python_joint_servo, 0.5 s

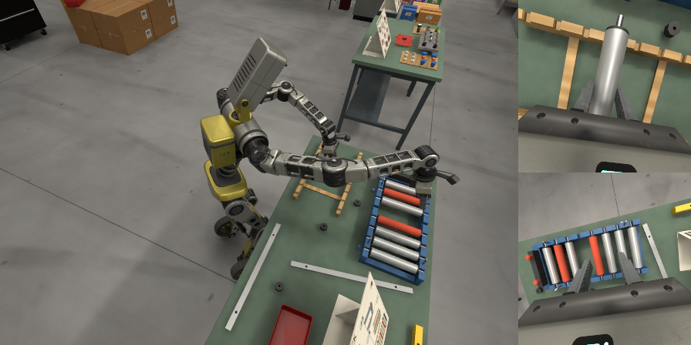R joints 122 55 -117 40 -89 85 30, 526 -613 318, 25 -27 -93, -74 -67 0, 47. L joints 93 -6 -108 67 -89 54 26, 499 -149 95, 24 -29 -93, -77 -64 0, 37. Torso joints 417. Base. Camera -294 -943 1155, 28 61 -74, 92 -39 2
right.servo_j([2.129, 0.952, -2.046, 0.698, -1.548, 1.478, 0.521])
right.gripper.move(0.047)
left.servo_j([1.629, -0.112, -1.885, 1.174, -1.559, 0.944, 0.455])
left.gripper.move(0.037)
torso.move(0.417)
base.move(0.000, 0.000, 0.000)

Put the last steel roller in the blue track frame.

right.servo_j([2.134, 0.961, -2.048, 0.713, -1.552, 1.478, 0.527])
left.servo_j([1.631, -0.115, -1.884, 1.174, -1.559, 0.945, 0.457])
left.gripper.move(0.027)
base.move(-0.001, 0.000, -0.069)
